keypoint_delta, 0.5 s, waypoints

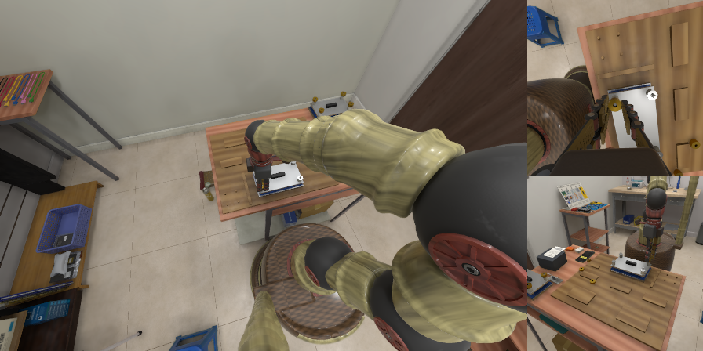R -5 652 315, 0 100 0, -12 0 99, 25. Camera 758, 0 88 47, 100 0 0

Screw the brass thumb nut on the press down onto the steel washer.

R499500500465499526535499474
